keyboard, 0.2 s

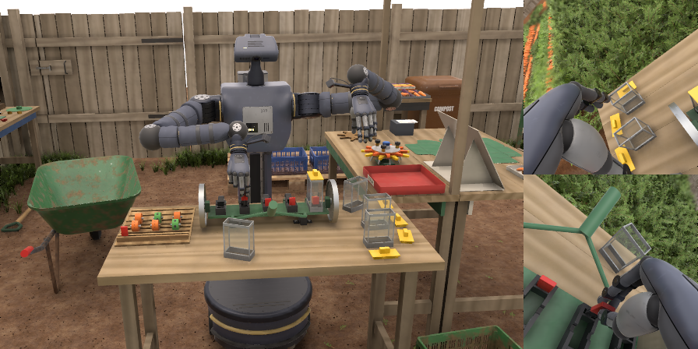R -69 621 1600, 0 100 0, 7 0 -100, 2, tips 15 36 124, 24 53 126, 6 54 125, -10 43 56, -22 42 51. L 332 436 1668, 0 100 0, -7 0 100, 96, tips 15 12 123, 21 -106 124, 4 -106 125, -13 -107 122, -28 -104 102. Base. Camera 750, 0 33 94, 100 1 0

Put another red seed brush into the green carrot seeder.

R> f1 s1 k1 e2 x2
